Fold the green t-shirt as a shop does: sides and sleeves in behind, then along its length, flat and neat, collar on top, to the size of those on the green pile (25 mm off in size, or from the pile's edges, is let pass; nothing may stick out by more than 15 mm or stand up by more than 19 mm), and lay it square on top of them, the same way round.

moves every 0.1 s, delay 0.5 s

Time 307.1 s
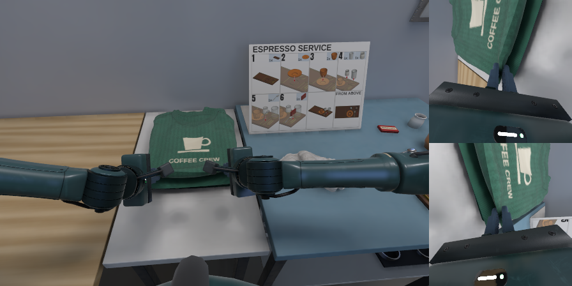C541 R509612350475570567494430571009e595562302 L459612346513570571506570429009e388538289 E495542

R500500496 L500500497
R500500496 L500500496499500500500
R500500496 L500500496
hold
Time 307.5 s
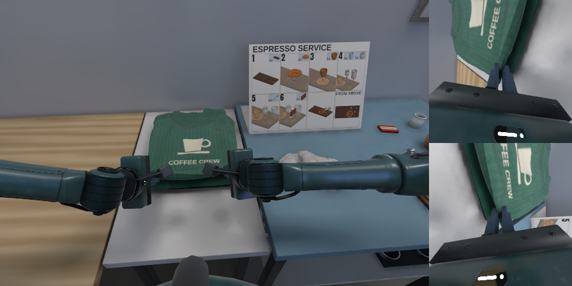C541 R509611349475570567494430571009e595562302 L459611345513570570506570429009e388538288 E495542

L500500499
hold
hold
hold
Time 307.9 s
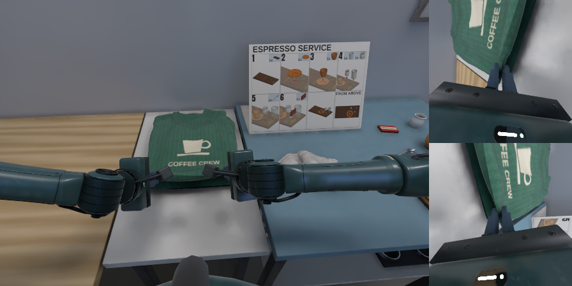C542 R509611347475570567494430571009e595562302 L459611343513571569506569428009e387538288 E495542

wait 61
R500500502 L500500502
R500500503 L499500503
R499500503 L499500503
R499501503 L499501504501500500500
R499501504 L500501504
R500501504 L500501503
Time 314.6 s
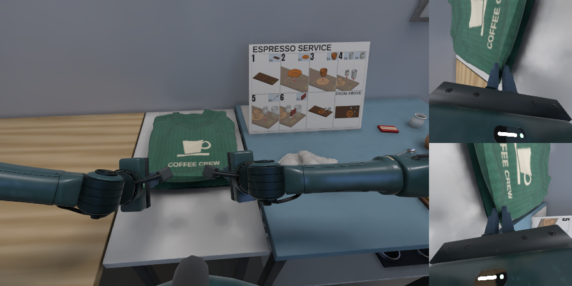C541 R509611347475570567494430571009e595562302 L459611343513571569506569428009e387538288 E495542

R500500504 L499500503
R500500503501500499500 L499501504
R499501503 L499501504
R499501504 L500501503
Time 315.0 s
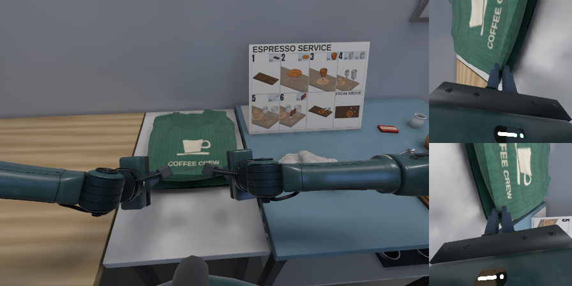C541 R508612349475570567494430571009e595562302 L459612345513570570506570429009e387538288 E495542

R499501504 L500500504501500500500
R500500504 L499501504
R500501503 L499501504
R500501504 L499501504
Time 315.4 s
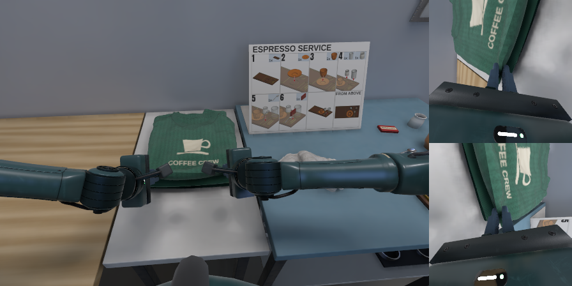C541 R508612350476570567494430571009e595562303 L458612346513570570506570429009e387538288 E495542

R499501504 L500500504
R499500503
hold
L499501501
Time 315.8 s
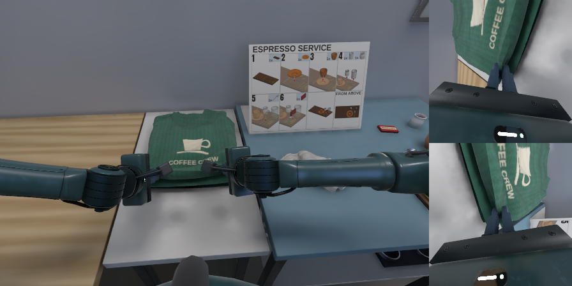C541 R508612352476570567494430571009e594562303 L458612348513570571506570429009e388538288 E495542

hold
hold
L500500500
hold
